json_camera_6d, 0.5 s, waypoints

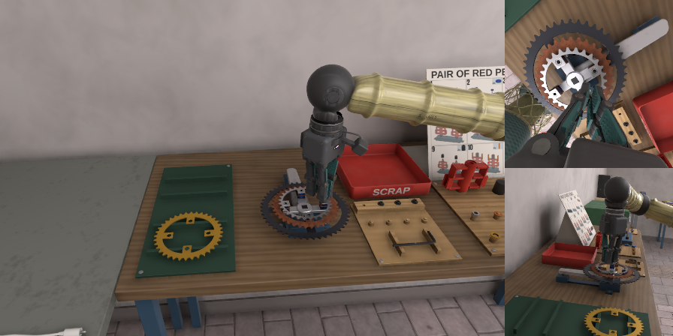R 148 46 767, 2 84 55, 69 -41 60, 8. Camera 558, -2 -84 -55
{"arm": {"position": [0.148, 0.046, 0.767], "rotation": [-0.723, -0.369, 0.583, 0.690, -0.407, 0.598], "gripper": 0.008}}

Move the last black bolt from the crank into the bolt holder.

{"arm": {"position": [0.192, 0.018, 0.772], "rotation": [-0.506, -0.467, 0.725, 0.862, -0.292, 0.414], "gripper": 0.000}}
